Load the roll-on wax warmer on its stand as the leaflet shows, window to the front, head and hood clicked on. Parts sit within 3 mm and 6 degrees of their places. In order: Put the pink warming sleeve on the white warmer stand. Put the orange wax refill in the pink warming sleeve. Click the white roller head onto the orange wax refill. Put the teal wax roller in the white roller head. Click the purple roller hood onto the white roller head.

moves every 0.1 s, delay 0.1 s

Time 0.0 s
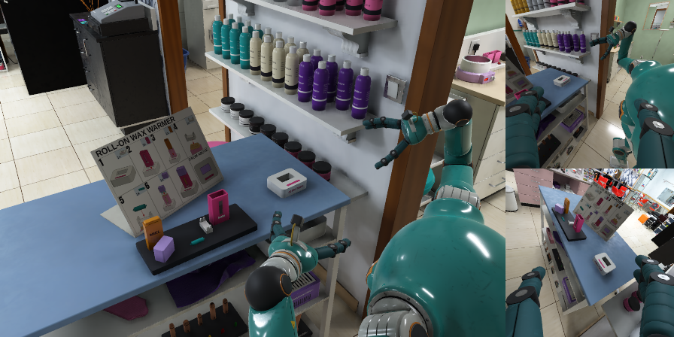C533 R586651517415550517494458591126t500425646i512574647m488574647e665684537 L526643411539527588591506458126t500575645i512426647m488426647e516666297

hold
R501496500 L500496499e493506504
R501488499500500501500e509488496 L501488499501500501500e484511510
R501479498501500501500e514478494 L502480499e478510516
R502475499e513473493 L502476498500500501500e478504518
R501474499e512473493 L501475499e483497517
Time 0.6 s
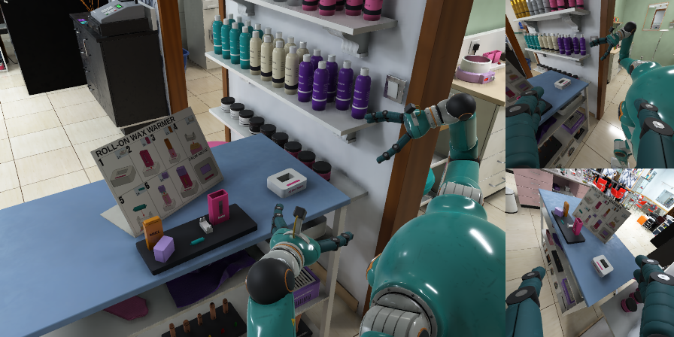C533 R586644516415549518495457590126t500425646i512574647m488574647e668679535 L526636411539526588590508458126t500575645i512426647m488426647e510670302

R500478500e513475492 L500477500e486495517
R499484501e514480490 L499483501e488499518
R498493502499500499500e513487490 L497493502499500499500e490508520
R497501502e508495494 L497501503e491512518
L498502502499499499500e494508510
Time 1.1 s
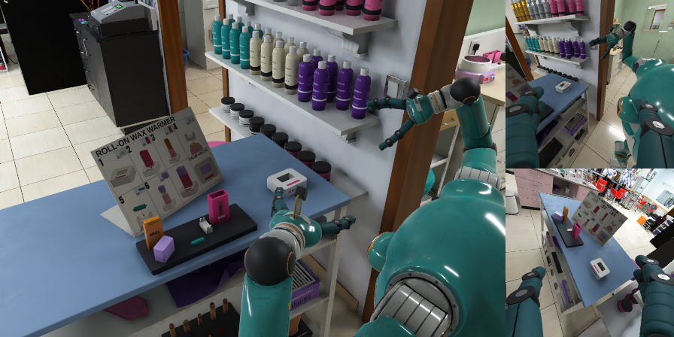C533 R586636517415550517494458591126t500425646i512574647m488574647e675666530 L526627411539526588590507458126t500575645i512426647m488426647e503669312

Le498501501
hold
hold
B501501500
L500500500 B503504500
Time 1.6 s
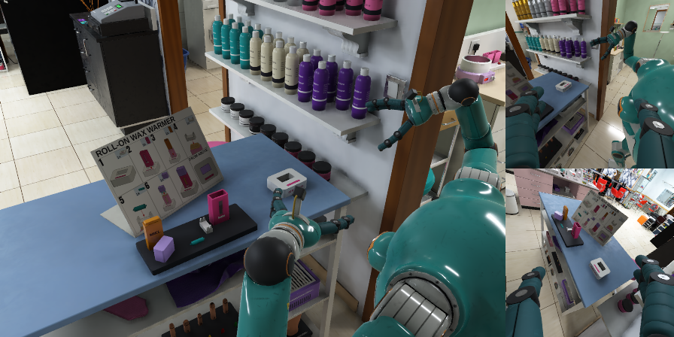C533 R586636517415550517494458591126t500425646i512574647m488574647e675666530 L525628412539527588591506458126t500575645i512426647m488426647e501671314

B506508500
B510513500
B513518500
B516522500
B519525500
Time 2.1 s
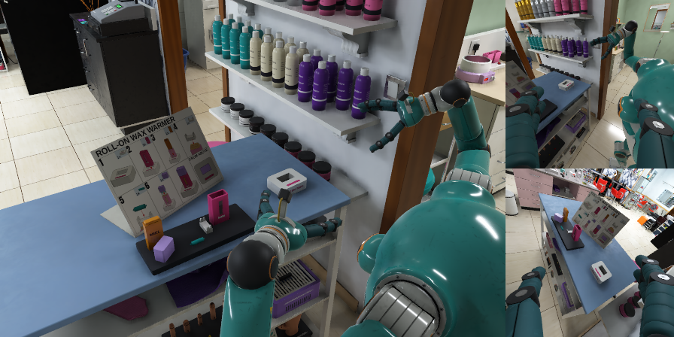C533 R578636515415550517494458591126t500425646i512574647m488574647e669666528 L518628409539527588591506458126t500575645i512426647m488426647e495671312

B522528500
B524531500
R499500500 B526534500
B527536500
B528537500
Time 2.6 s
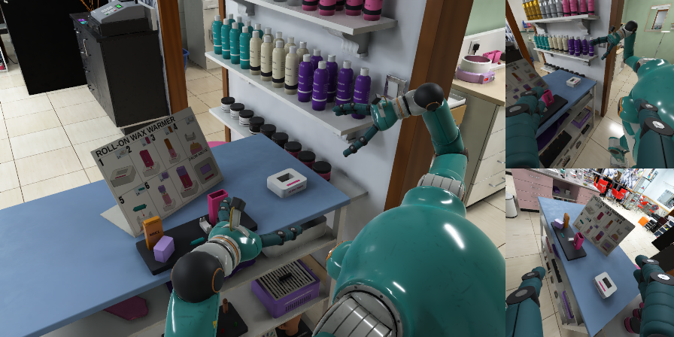C533 R558636509415550517494458591126t500425646i512574647m488574647e650666522 L497628403539527588591506458126t500575645i512426647m488426647e476671306

B528537500
B528537500
B528536500
B527535500
B525534500
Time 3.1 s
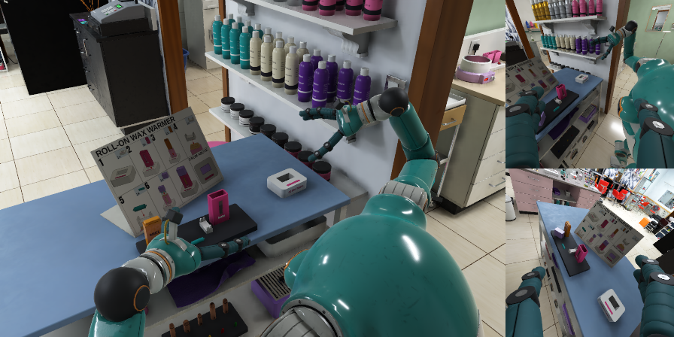C533 R533636501415550517494458591126t500425646i512574647m488574647e625666515 L473628396539527588591506458126t500575645i512426647m488426647e451671299

B524532500
B522528500
B519525500
B516522500
B513518500
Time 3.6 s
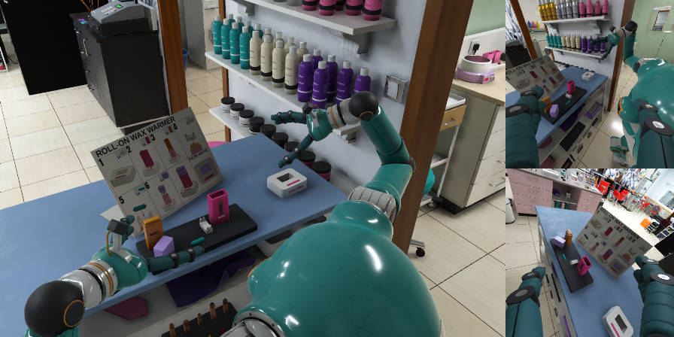C533 R514636496415550517494458591126t500425646i512574647m488574647e605666509 L454628390539527588591506458126t500575645i512426647m488426647e431671293

B510513500
B507509500
hold
hold
hold
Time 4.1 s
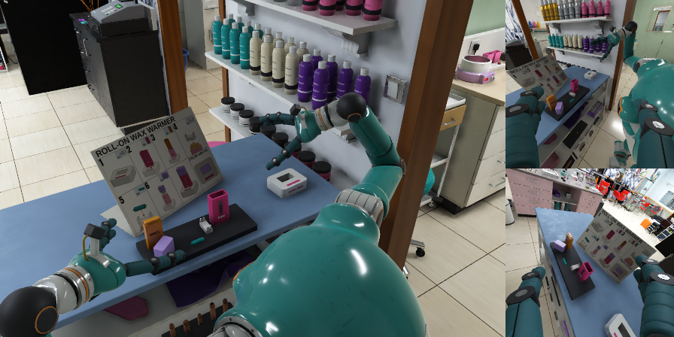C533 R507636494415550517494458591126t500425646i512574647m488574647e597666507 L447628388539527588591506458126t500575645i512426647m488426647e423671291

hold
hold
R492504503500499497500t500501500i500499500m500499500
R485509508499498493500t500510500i500490500m500490500
R477514512498496490500t500512500i500488500m500488500
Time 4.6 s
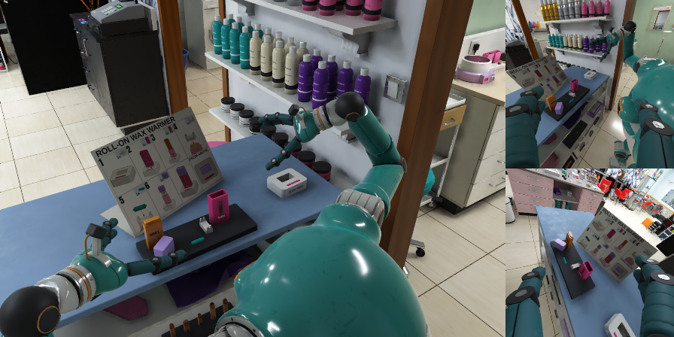C533 R506638495417553516492459591126t500426646i512573647m488573647e598665507 L448628388539527588591506458126t500575645i512426647m488426647e424671291

R470518514498495487500t500511499i500489499m500489499
R464522516498495485500t500508499i500490499m500490499
R462524517497494484500t500506500i500489500m500489500
R465524516497494485500t500506500i500489500m500489500
R469523514498495486500t500506500i500495500m500495500
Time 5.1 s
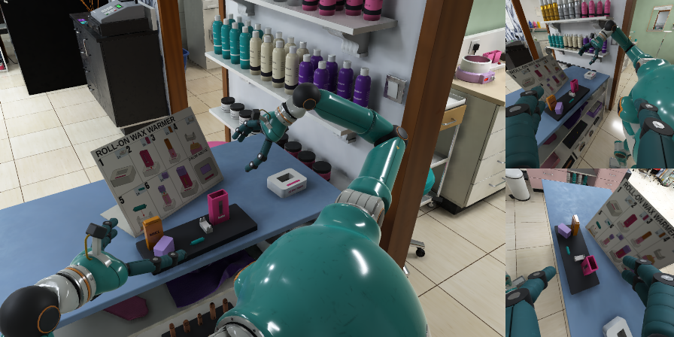C533 R489650503433574505472469591095t500442646i512554647m488554647e595644509 L448628388539527588591506458126t500575645i512426647m488426647e424671291

R471523514498495486500t500507500i500496500m500496500e475418479
R470526514498495486500t500499500i500497500m500497500e458423476
R468531512498495486500t500498500i500498500m500498500e442443482
R469535512497495485500t500503500e434465490
R473539510497494484500t500509500i500494500m500494500e434486497
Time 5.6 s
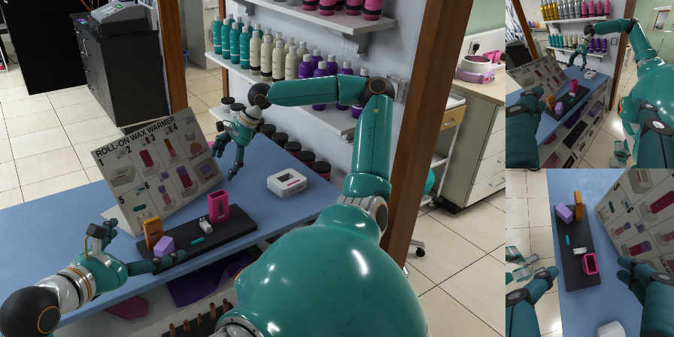C533 R474666511456590497457482589086t500445646i512548647m488548647e576605499 L448628388539527588591506458126t500575645i512426647m488426647e424671291

R480540507497494485500t500520499i500486499m500486499e444503503
R487537504498495487500t500502500i500501500m500501500e458514507
R493527502499496491500t500496500e473514506
R498520500499498494500e484512505
R499511500499499497500e493510505
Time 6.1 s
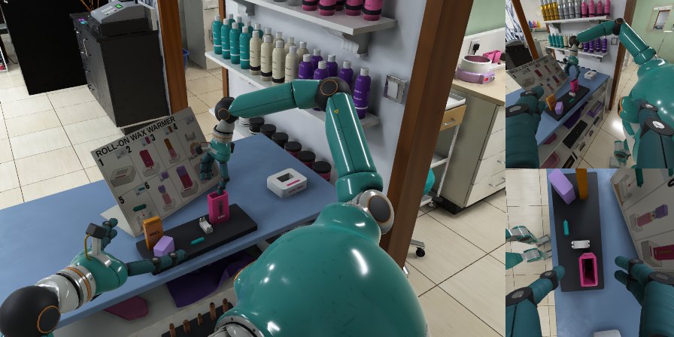C533 R467685514480597489447498585076t500453646i512546647m488546647e549606501 L448628388539527588591506458126t500575645i512426647m488426647e424671291

R499505500500499498500e497506503
Re499502501
hold
R500500500e503504503
Re503507505
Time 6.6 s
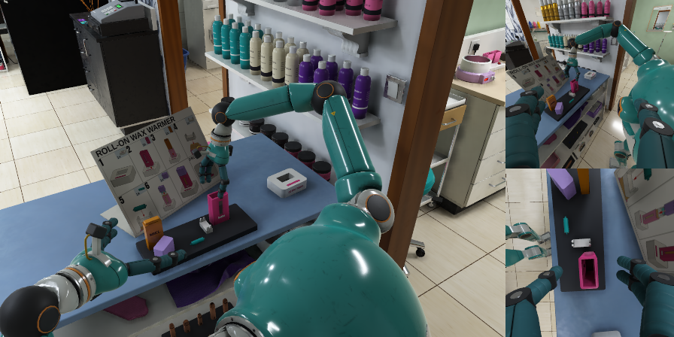C533 R467687514483598489446500584079t500451646i512548647m488548647e547609502 L448628388539527588591506458126t500575645i512426647m488426647e424671291

hold
hold
hold
hold
R504502502t500508500i500493500m500493500
R508506503t500513500i500488500m500488500
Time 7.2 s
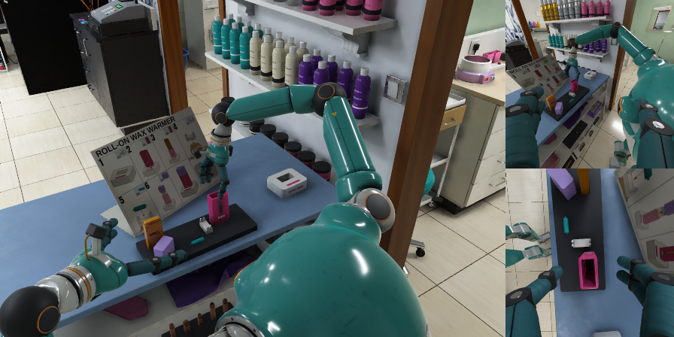C533 R467687514483598489446500584079t500451646i512548647m488548647e548610503 L448628388539527588591506458126t500575645i512426647m488426647e424671291

R509512504i500488500m500488500e509508506
R507518503500499500500t500511500i500488500m500488500e506511507
R503521502t500512500i500488500m500488500
R500519500t500512500i500488500m500488500
R500515500t500512500i500488500m500488500
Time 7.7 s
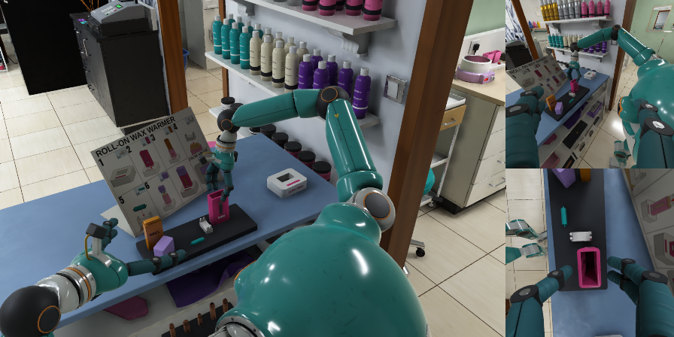C533 R470694515483598489445500584047t500468646i512532647m488532647e550614506 L448628388539527588591506458126t500575645i512426647m488426647e424671291

R500509500t500505498i500497499m500497499
R500504500t500514495i500490497m500490497
Rt500524490i500483494m500483494
Rt500529487i500477492m500477492
hold
